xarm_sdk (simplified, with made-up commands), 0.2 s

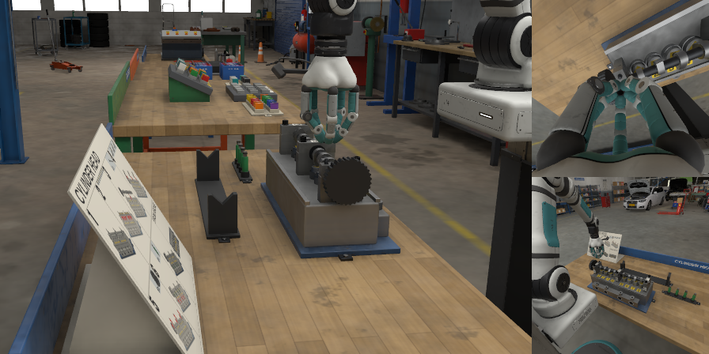R 512 181 231, 0 0 -100, -98 -18 0, 9, tips 0 -12 146, 12 -4 146, 8 10 146, -8 11 146, -12 -4 146. Base. Camera 825 1316 466, -16 -95 -26, -99 17 1
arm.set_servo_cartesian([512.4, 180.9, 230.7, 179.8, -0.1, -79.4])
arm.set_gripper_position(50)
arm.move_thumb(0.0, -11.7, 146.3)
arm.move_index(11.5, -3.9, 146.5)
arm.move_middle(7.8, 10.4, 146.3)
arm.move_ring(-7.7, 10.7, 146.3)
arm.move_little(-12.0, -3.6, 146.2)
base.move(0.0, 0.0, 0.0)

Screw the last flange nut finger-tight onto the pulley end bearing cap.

arm.set_servo_cartesian([514.2, 181.5, 213.9, 179.7, -0.1, -79.4])
arm.set_gripper_position(0)
arm.move_thumb(0.0, -2.7, 141.6)
arm.move_index(-2.3, -1.4, 138.4)
arm.move_middle(0.2, 1.0, 139.2)
arm.move_ring(-0.4, -0.9, 138.4)
arm.move_little(0.4, 0.9, 139.0)
base.move(-0.1, 0.1, 0.0)
